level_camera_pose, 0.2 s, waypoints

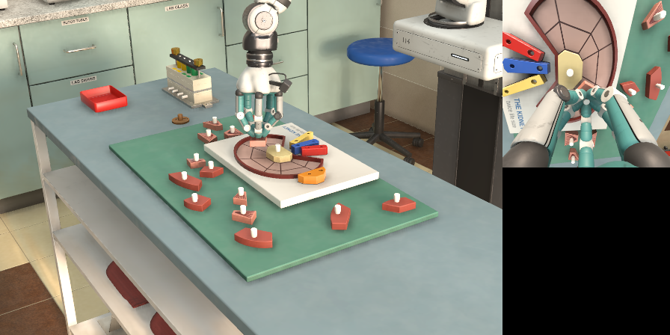R -11 655 1619, -6 99 -16, -95 0 32, 8, tips 0 -12 146, 12 -4 146, 7 10 146, -7 10 146, -11 -4 146. Base. Camera 1586, -2 42 91, 100 4 0
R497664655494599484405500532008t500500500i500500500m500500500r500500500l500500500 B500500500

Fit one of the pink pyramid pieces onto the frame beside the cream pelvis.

R497665655495599484405500532000t500502498i495502497m497497498r504495497l506502497
